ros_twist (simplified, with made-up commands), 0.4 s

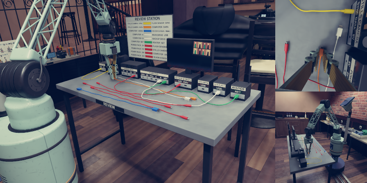R 722 292 27, 0 0 -100, 100 -9 0, 13. Base. Camera -251 -874 466, 67 65 -36, 67 -74 -8

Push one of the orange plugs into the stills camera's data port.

twist: {linear: {x: 0.000, y: 0.001, z: 0.025}, angular: {x: 0.00, y: 0.00, z: 0.00}}
gripper: {position: 0.000}
cmd_vel: {linear: {x: 0.000, y: 0.000}, angular: {z: 0.000}}
